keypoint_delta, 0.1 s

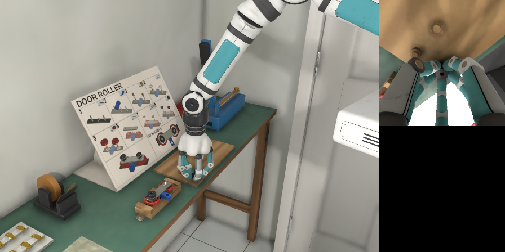R 23 649 974, 0 100 0, 75 0 -66, 19, tips 0 -17 147, 16 -6 147, 10 15 147, -11 14 147, -17 -5 146. Camera 665, 0 44 90, 100 -1 0

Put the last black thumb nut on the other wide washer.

R500499500511500490488500510t500507497i490503495m495491495r506491495l507502497
